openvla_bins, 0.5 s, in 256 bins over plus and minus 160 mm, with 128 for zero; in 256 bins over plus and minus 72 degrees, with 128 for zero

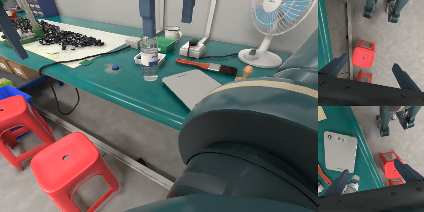R 21 -157 281, 0 75 66, -62 52 -59, 110. L -266 -60 212, 0 75 66, -61 52 -59, 110. Camera 341, 0 -75 -66

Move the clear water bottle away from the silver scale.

115 84 170 129 143 141 162 146 132 155 133 128 93 199
